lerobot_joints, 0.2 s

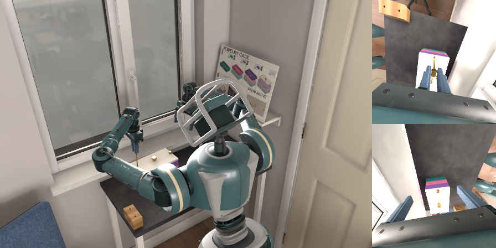R joints 94 32 -82 63 -77 95 113, 574 -185 264, -5 27 -96, -98 -18 0, 110. L joints 93 26 -82 78 90 -100 -37, 535 129 244, 0 1 -100, 100 2 0, 15. Torso joints 353. Base. Camera -782 658 1240, 72 -46 -52, -55 -84 -2
{"right_j1.pos": 94.0, "right_j2.pos": 32.1, "right_j3.pos": -82.0, "right_j4.pos": 63.4, "right_j5.pos": -76.8, "right_j6.pos": 94.8, "right_j7.pos": 113.2, "right_grip.pos": 100, "left_j1.pos": 92.6, "left_j2.pos": 26.1, "left_j3.pos": -82.1, "left_j4.pos": 78.0, "left_j5.pos": 89.9, "left_j6.pos": -99.7, "left_j7.pos": -36.8, "left_grip.pos": 13, "t1.pos": 352.7, "forward.pos": 0.0, "left.pos": 0.0, "turn_left.pos": 0.0}

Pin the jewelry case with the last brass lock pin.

{"right_j1.pos": 94.0, "right_j2.pos": 32.1, "right_j3.pos": -82.0, "right_j4.pos": 63.4, "right_j5.pos": -76.8, "right_j6.pos": 94.8, "right_j7.pos": 113.2, "right_grip.pos": 100, "left_j1.pos": 92.1, "left_j2.pos": 26.2, "left_j3.pos": -82.2, "left_j4.pos": 78.2, "left_j5.pos": 89.5, "left_j6.pos": -99.3, "left_j7.pos": -36.7, "left_grip.pos": 0, "t1.pos": 352.7, "forward.pos": 0.0, "left.pos": 0.1, "turn_left.pos": 0.0}
